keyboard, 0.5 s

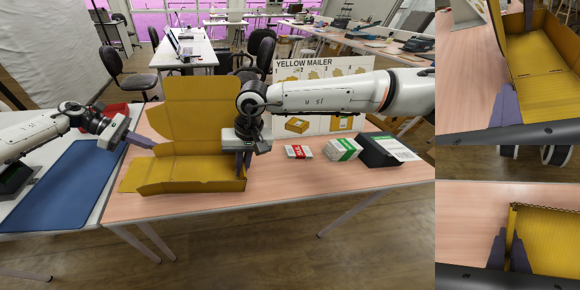R 77 418 306, 1 100 1, -100 1 -2, 8. L -214 402 400, 82 56 2, 2 1 -100, 0. Base. Head 0 44. Camera 1241, 0 70 72, 100 0 0

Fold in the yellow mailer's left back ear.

R> x3 L> d81 s31
